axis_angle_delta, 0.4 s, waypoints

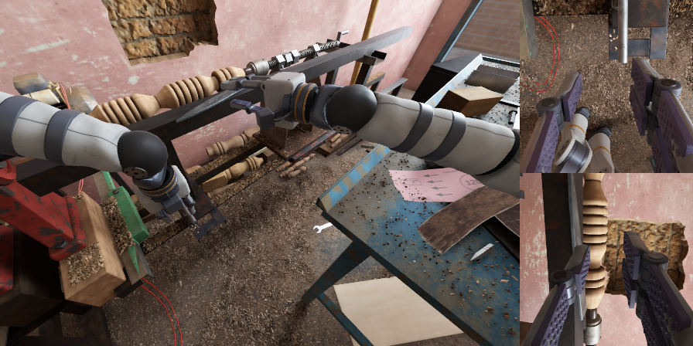R 539 81 928, 53 83 -17, 10 14 99, 30. L 381 227 700, 15 15 -98, 69 -72 0, 45. Camera 152 5 1115, 67 4 -75, 7 -100 0

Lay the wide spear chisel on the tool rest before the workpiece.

done
